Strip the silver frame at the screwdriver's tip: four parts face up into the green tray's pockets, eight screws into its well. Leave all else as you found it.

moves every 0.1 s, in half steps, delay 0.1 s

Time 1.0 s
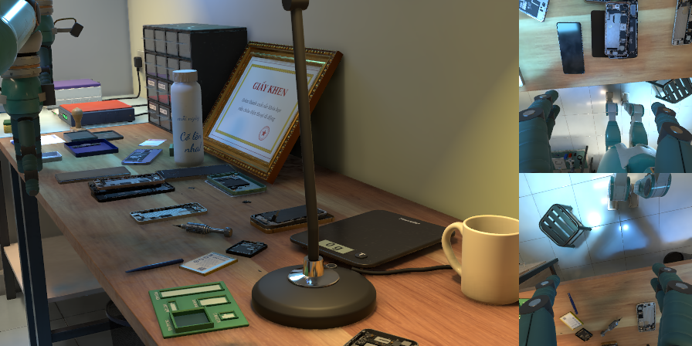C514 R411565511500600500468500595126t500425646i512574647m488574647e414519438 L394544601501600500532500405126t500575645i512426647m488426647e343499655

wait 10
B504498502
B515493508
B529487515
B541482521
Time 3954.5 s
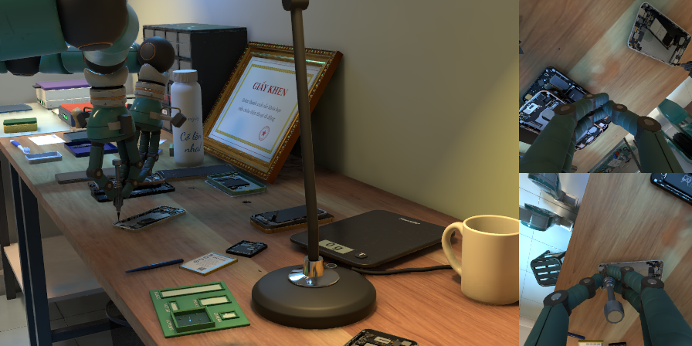C514 R435582547500600499559501581004t500490644i512510646m488511646e447505476 L438584589481595476467471410000t500505645i512497647m488495646e377529624

hold
hold
hold
hold
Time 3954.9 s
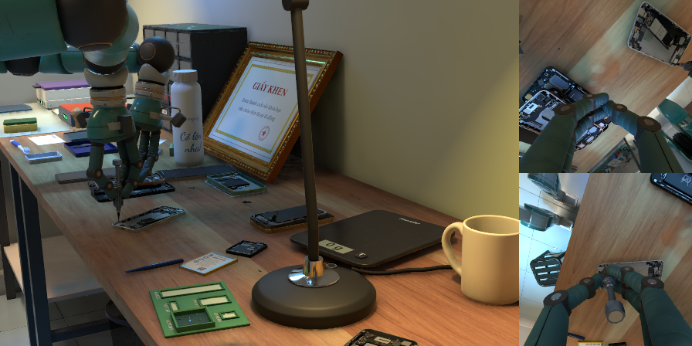C514 R435583547500600499559500581004t500490644i512510646m488511646e447505476 L438584589481595476467471410000t500505645i512497647m488495646e377529624

hold
hold
hold
hold
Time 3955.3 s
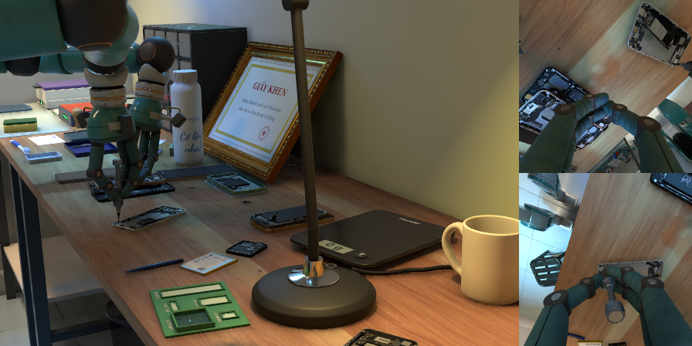C514 R435583547500600499559500581004t500490644i512510646m488511646e447505476 L438584589481595476467471410000t500505645i512497647m488495646e377529624

hold
hold
hold
R500504498500470500500
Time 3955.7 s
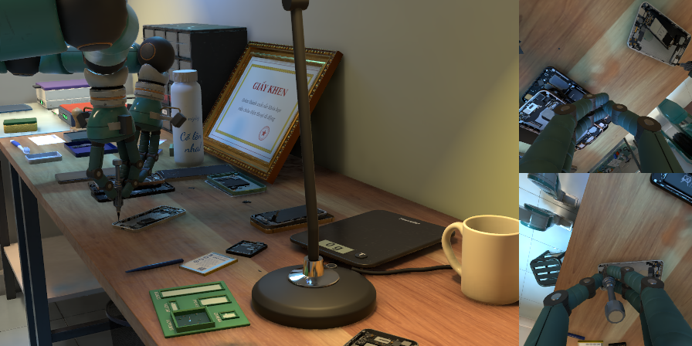C514 R435583547500600499559500581004t500490644i512510646m488511646e447505476 L438584589481595476467471410000t500505645i512497647m488495646e377529624

R500504498500438500500t500518491
R502504498500416502500e500498498
R502504498500404502500
R502504498500396500500
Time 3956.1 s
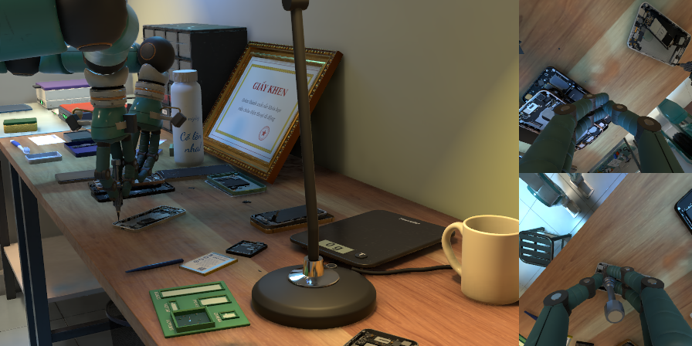C514 R435582547500600500507500600004t500490644i512510646m488511646e447505475 L438584589481595476467471410000t500505645i512497647m488495646e377529624

R502504500498396500500
R504504499498396500500e500502502
R502504500500394500500
R502504500500394500500
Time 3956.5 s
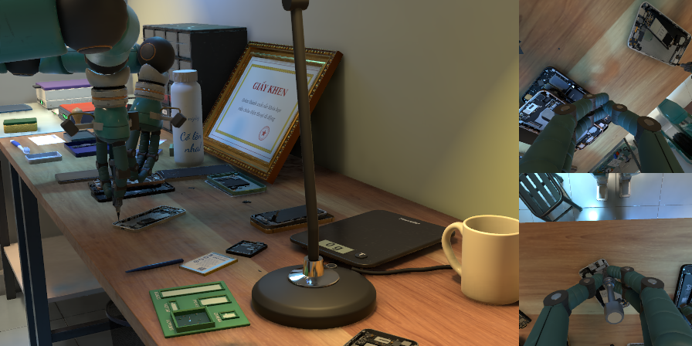C514 R435582547500600500436500577004t500490644i512510646m488511646e447506475 L438584589481595476467471410000t500505645i512497647m488495646e377529624

R502504498500402500500
R502504500500438500500e500500500
hold
hold
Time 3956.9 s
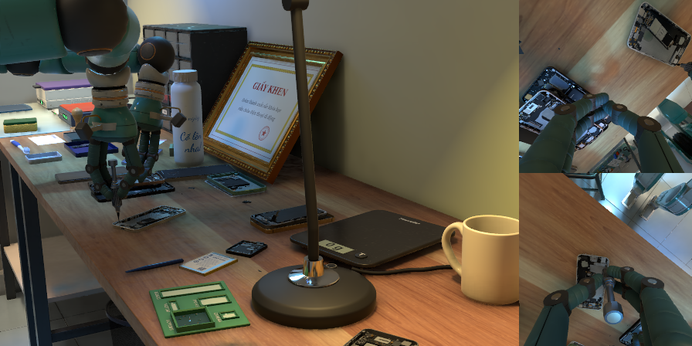C514 R435582547500600500408500540004t500490644i512510646m488511646e447507475 L438584589481595476467471410000t500505645i512497647m488495646e377529624

hold
R500504498
hold
hold
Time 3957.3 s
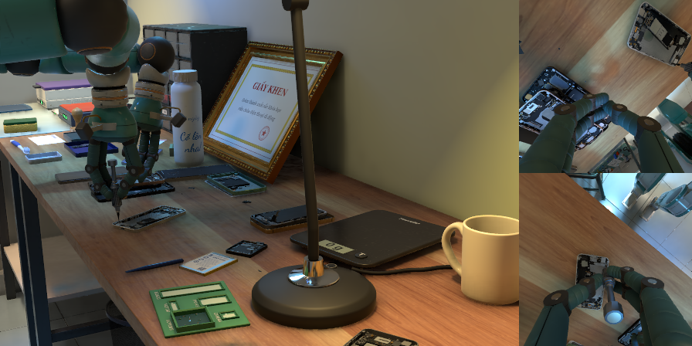C514 R435582547500600500408500540004t500490644i512510646m488511646e447507475 L438584589481595476467471410000t500505645i512497647m488495646e377529624

hold
hold
hold
hold
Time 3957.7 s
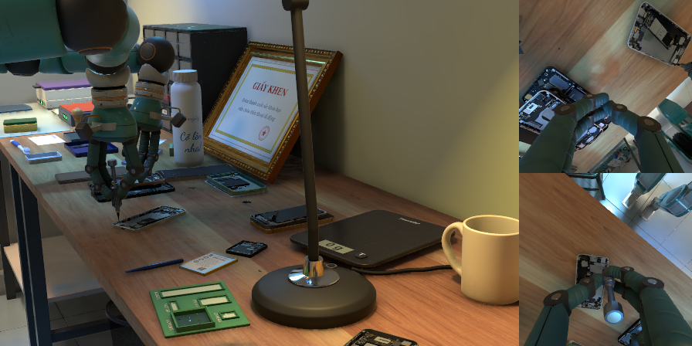C514 R435582547500600500408500540004t500490644i512510646m488511646e447507475 L438584589481595476467471410000t500505645i512497647m488495646e377529624

hold
hold
R502504500498470500500
R502504500498438500500
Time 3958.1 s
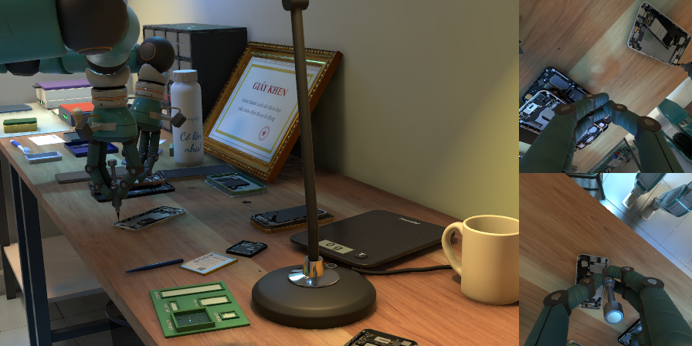C514 R435582547500600500406500533004t500490644i512510646m488511646e447507475 L438584589481595476467471410000t500505645i512497647m488495646e377529624

R500504500500416500500
R500504500500404500500i500484492m500480490e500500500
R500504500500398500500
R500504502500396500500
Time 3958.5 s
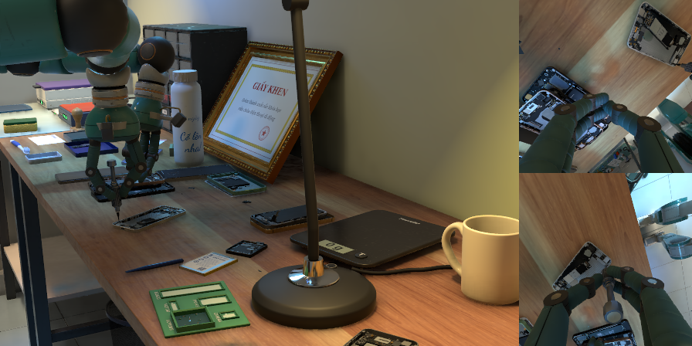C514 R435582547499600500406499467004t500489644i512510646m488511646e447507475 L438584589481595476467471410000t500505645i512497647m488495646e377529624

R500504502500396500500e500502502
R500504500500394500500
R500504500500394500500
R500504500500402498500
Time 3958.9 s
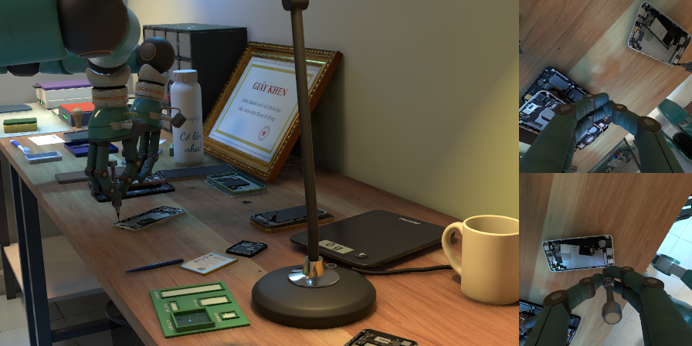C514 R435582548499600500455500411004t500489644i512510646m488511646e447508475 L438584589481595476467471410000t500505645i512497647m488495646e377529624

R500504500500438498500e499496504
hold
hold
hold
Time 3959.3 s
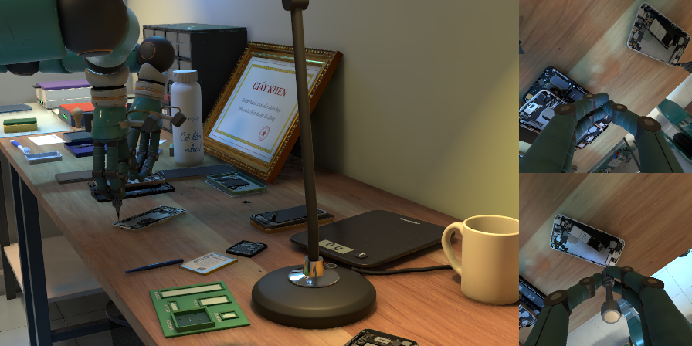C514 R435582548500600500480500402004t500489644i512509646m488511646e447507476 L438584589481595476467471410000t500505645i512497647m488495646e377529624

hold
hold
hold
hold
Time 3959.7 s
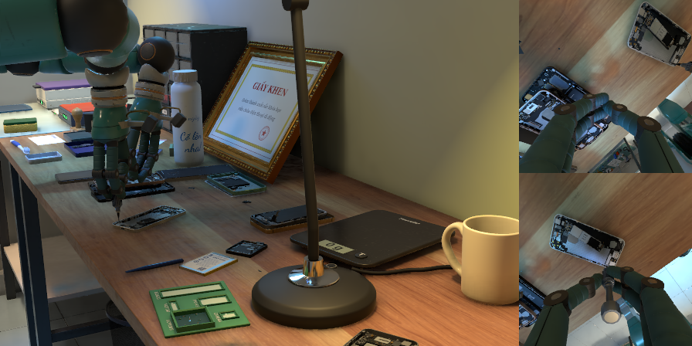C514 R435582548500600500480500402004t500489644i512509646m488511646e447507476 L438584589481595476467471410000t500505645i512497647m488495646e377529624

Ri500485493
hold
hold
hold
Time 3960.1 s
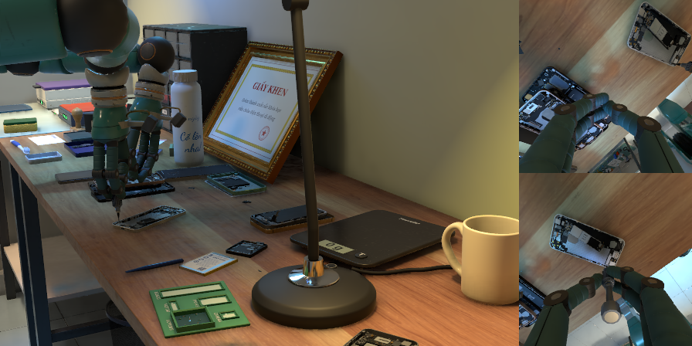C514 R435582548500600500480500402004t500489644i512510646m488511646e447507476 L438584589481595476467471410000t500505645i512497647m488495646e377529624

hold
hold
R500502498
R500500498
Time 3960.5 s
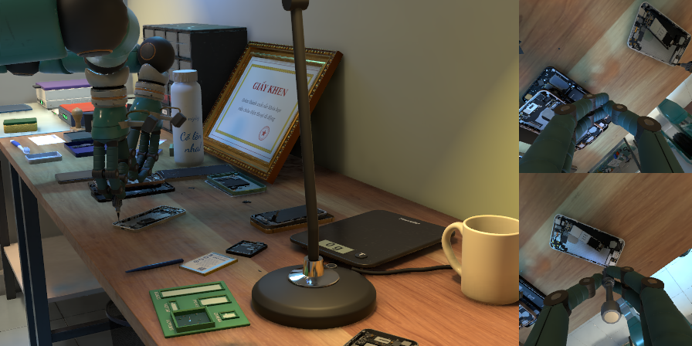C514 R435582548500600500480500402004t500489644i512510646m488511646e447507476 L438584589481595476467471410000t500505645i512497647m488495646e377529624

R502498500
R502496500
R500492500
R500488500
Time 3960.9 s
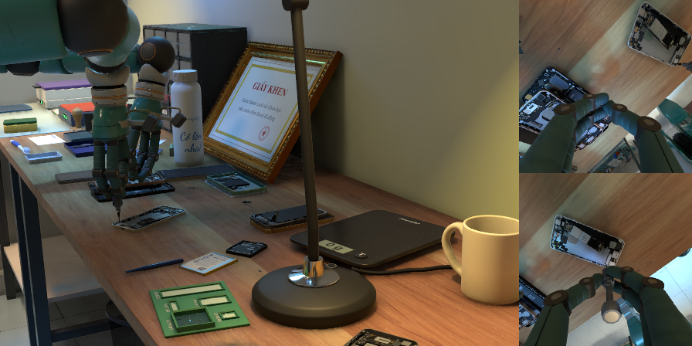C514 R435582547500600500480500402004t500489644i512510646m488511646e447507476 L438584589481595476467471410000t500505645i512497647m488495646e377529624

R500488500500506500500
R500492500500540500500
R500496500500580500500
R502500500500598500500
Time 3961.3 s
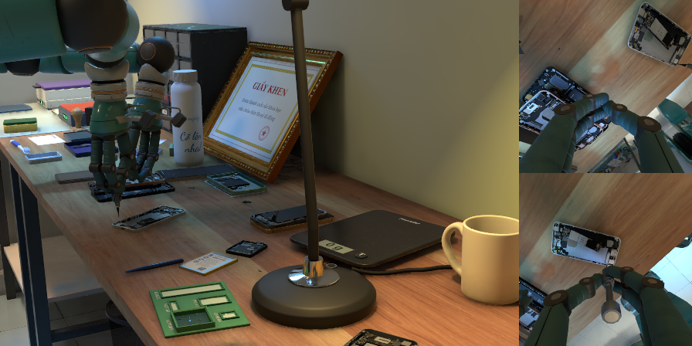C514 R435580547500600500461500408004t500489644i512510646m488511646e447506475 L438584589481595476467471410000t500505645i512497647m488495646e377529624

R502500500500602500500e500496500
R500500498500602500500
R500500498500602500500e500494498
R500500498500602500500
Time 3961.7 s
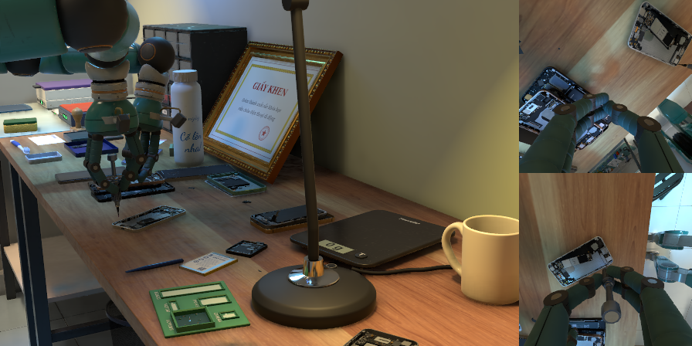C514 R435580547500600500409500459004t500489644i512510646m488511646e447506475 L438584589481595476467471410000t500505645i512497647m488495646e377529624

R502500498500602500500e500494498
R500500498500602500500
R500500500502604500500
R500498500502604500500e498492502
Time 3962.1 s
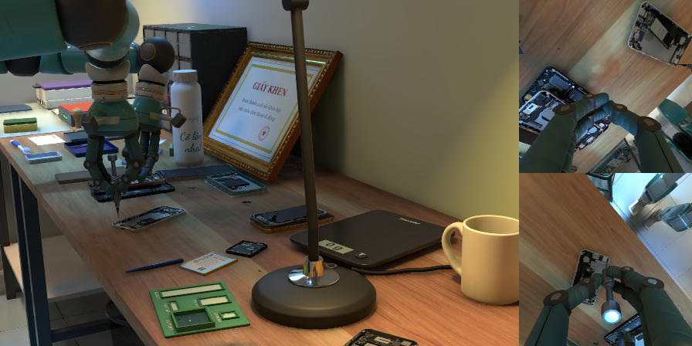C514 R435580547500600499406500533004t500489644i512510646m488511646e447505475 L438584589481595476467471410000t500505645i512497647m488495646e377529624

R500500498500602500500
R498500500500602500500
R498502498500602500500e500498500
R498500500500602500500
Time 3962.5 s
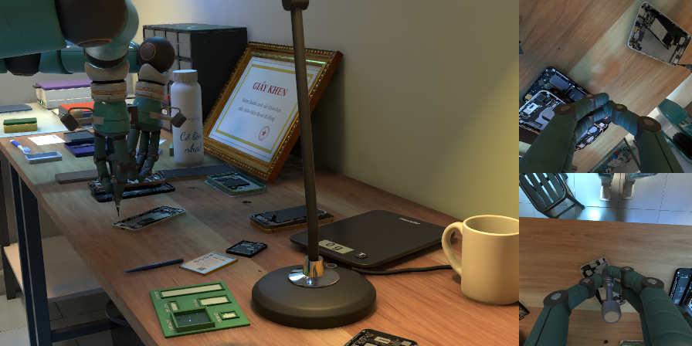C514 R435580547500600500463500593004t500489644i512510646m488511646e447504475 L438584589481595476467471410000t500505645i512497647m488495646e377529624

R500498500500596500500
R500498500500560500500e498492502
R500500500500522500500
hold
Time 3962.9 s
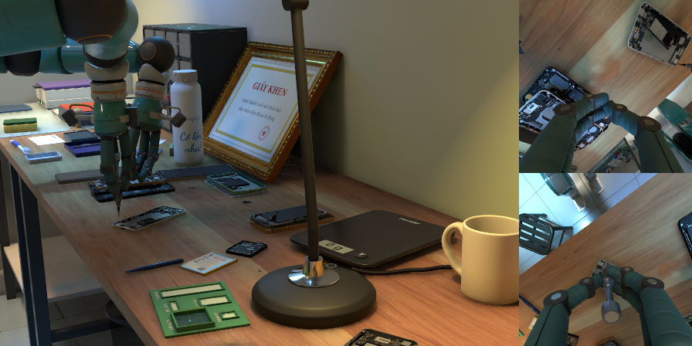C514 R435580547500600499508501600004t500489644i512510646m488511646e446503476 L438584589481595476467471410000t500505645i512497647m488495646e377529624

hold
R500500500500544500500
R498500500500588500500
R498500500502604500500e499496504
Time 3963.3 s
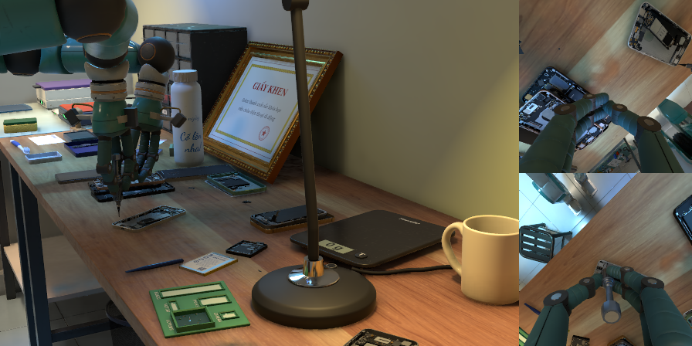C514 R435580547500600499529501596004t500489644i512510646m488511646e446503476 L438584589481595476467471410000t500505645i512497647m488495646e377529624

R498500500502606500500
R500498500500606500500
R500498502500608500500e498490502
R500500502500608500500
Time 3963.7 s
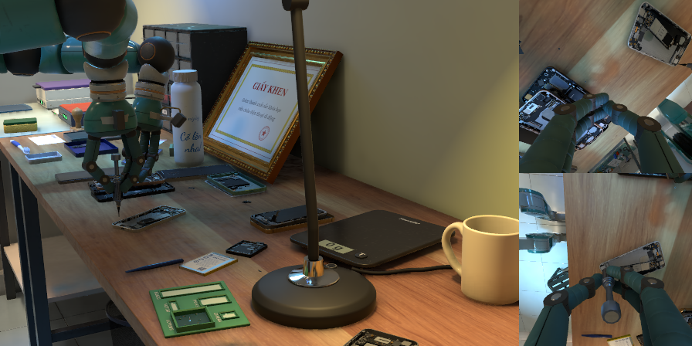C514 R435580547500600500592501539004t500489644i512510646m488511646e446502476 L438584589481595476467471410000t500505645i512497647m488495646e377529624

R498500502500606500500
R500502502500606500500e499494504
R500500502500606500500
R500498502500606500500
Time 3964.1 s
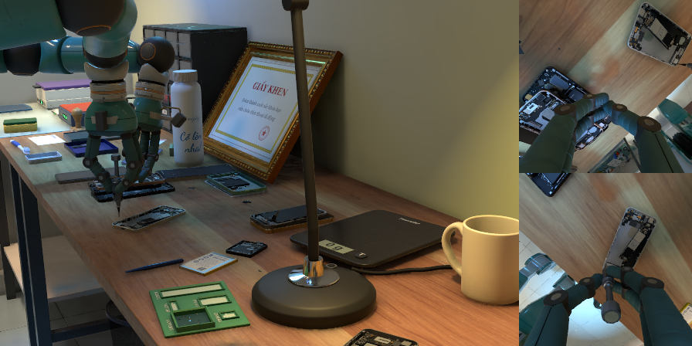C514 R435580547499600500593500462004t500489644i512510646m488511646e446500477 L438584589481595476467471410000t500505645i512497647m488495646e377528624

R500500502500600500500e499494504
R500506500500564498500
R500512498
R500512500
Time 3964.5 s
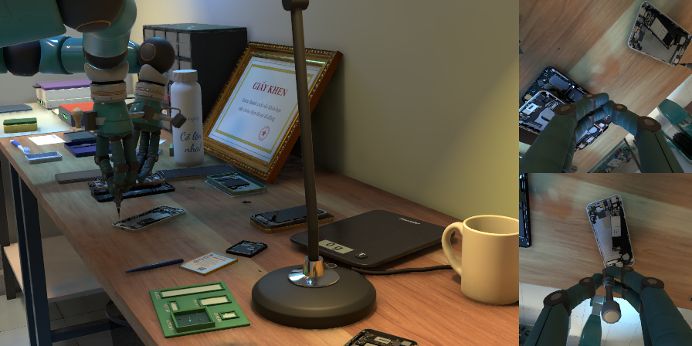C514 R435581547500600499565499424004t500489644i512510646m488511646e446500477 L438584589481595476467471410000t500505645i512497647m488495646e377529624

R500510500
R500506500
R500504500
R500504500
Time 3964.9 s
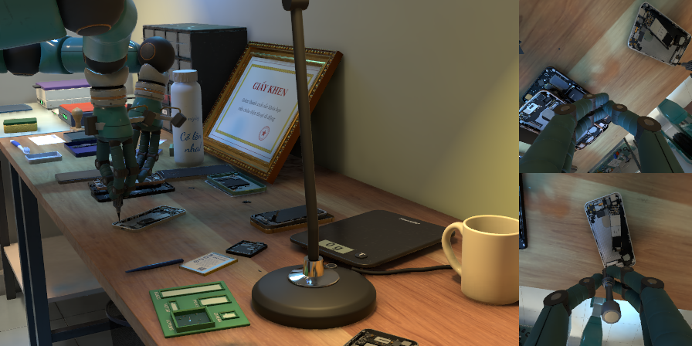C514 R434582547500600499565499424004t500489644i512510646m488511646e446501478 L438584589481595476467471410000t500505645i512497647m488495646e377529624

R500506500
hold
hold
hold
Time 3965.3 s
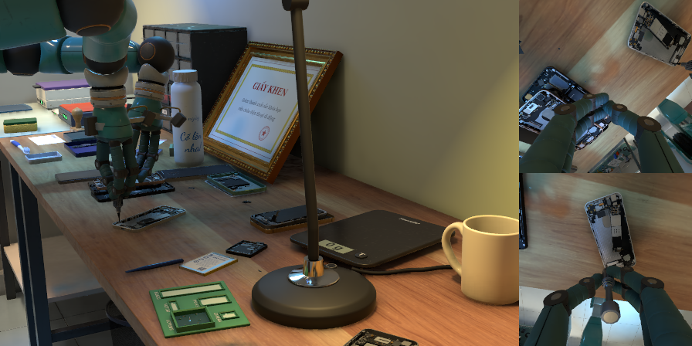C514 R434583548500600499565500424004t500489644i512509646m488511646e446501478 L438584589481595476467471410000t500505645i512497647m488495646e377529624

hold
hold
hold
R500500500
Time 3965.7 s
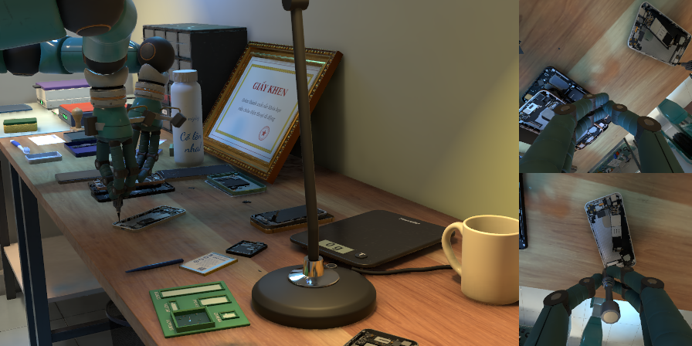C514 R434583548500600499565499424004t500489644i512509646m488511646e446501478 L438584589481595476467471410000t500505645i512497647m488495646e377529624

R500496500
R500496500
hold
hold
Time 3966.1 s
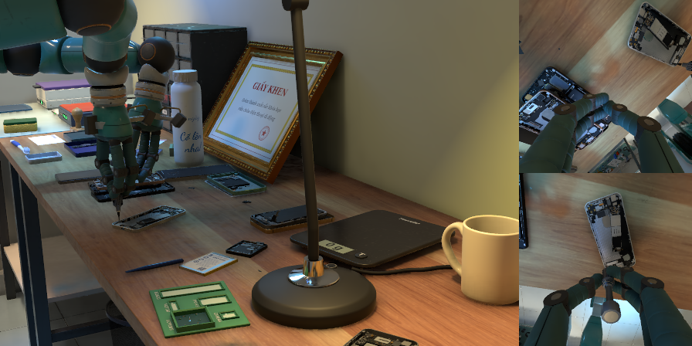C514 R434582547500600499565499424004t500489644i512510646m488511646e446501478 L438584589481595476467471410000t500505645i512497647m488495646e377529624

R500502500
R500504500
hold
R500504500
Ri500486494
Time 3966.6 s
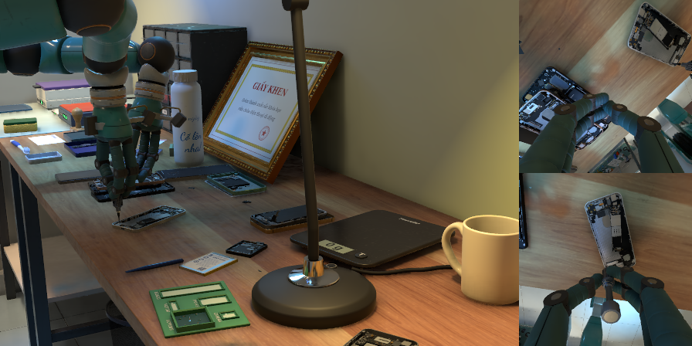C514 R434582547500600499565499424004t500489644i512510646m488511646e446501478 L438584589481595476467471410000t500505645i512497647m488495646e377529624

hold
hold
R500500500
R500496498
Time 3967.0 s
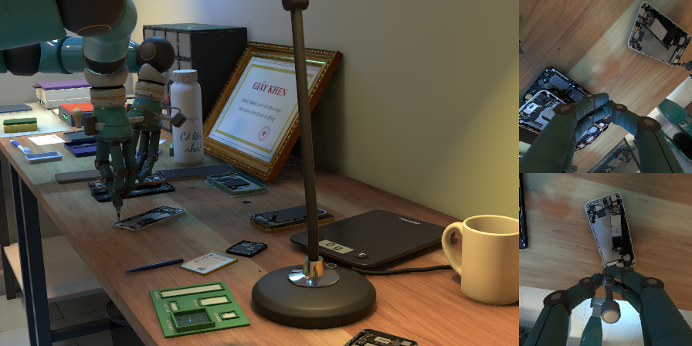C514 R434583548500600499565499424004t500489644i512510646m488511646e446501478 L438584589481595476467471410000t500505645i512497647m488495646e377529624

R500496500
hold
R498500500
R498502500
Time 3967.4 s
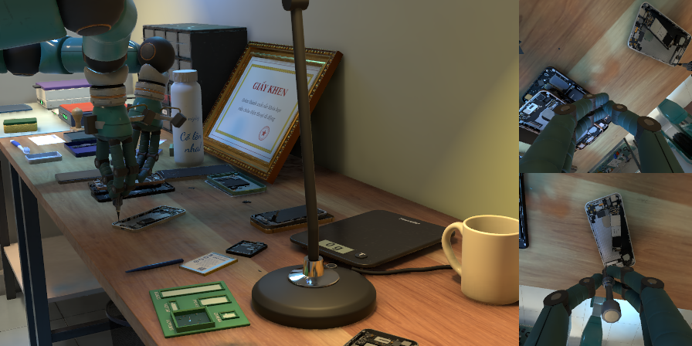C514 R434582547500600499565499424004t500489644i512510646m488511646e446501478 L438584589481595476467471410000t500505645i512497647m488495646e377529624

R500504500
R500506500
hold
R500506500
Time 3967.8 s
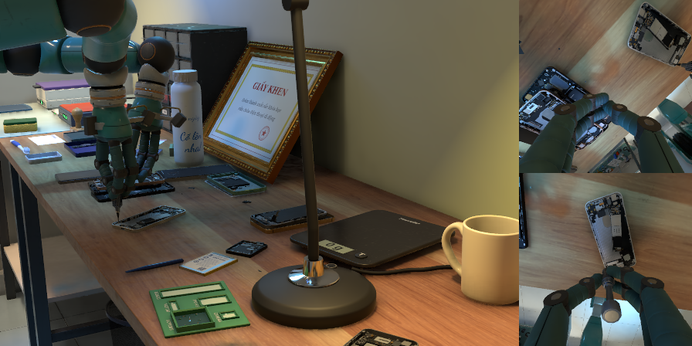C514 R434582548500600499565500424004t500489644i512510646m488511646e446501478 L438584589481595476467471410000t500505645i512497647m488495646e377529624

hold
hold
hold
hold
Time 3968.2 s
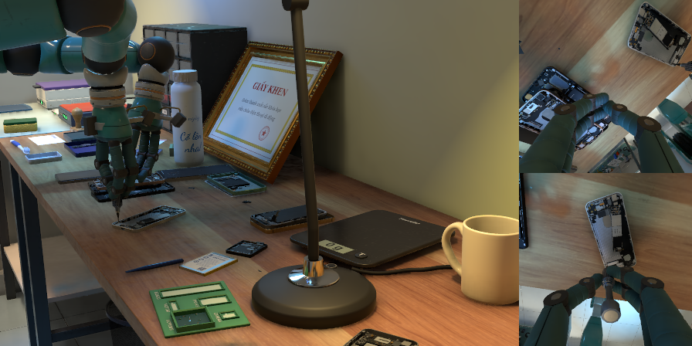C514 R434583548500600499565500424004t500489644i512510646m488511646e446501478 L438584589481595476467471410000t500505645i512497647m488495646e377529624

hold
hold
R500504498500470500500
R500504498500436500500e500500500
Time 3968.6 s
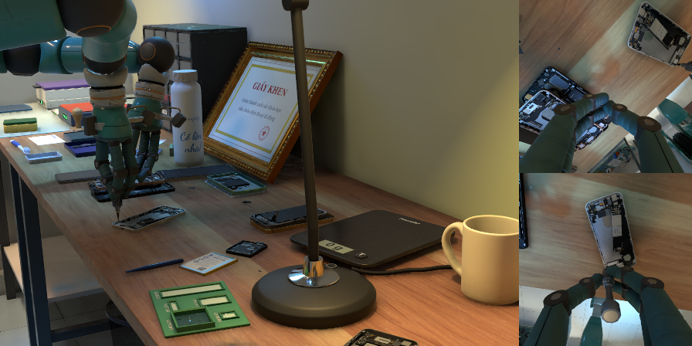C514 R434583548500600499567499425004t500489644i512510646m488511646e446501478 L438584589481595476467471410000t500505645i512497647m488495646e377529624

R499504496500412502500
R499504496498398502500
R499504496498390500500e501506496
R499504496500390500500
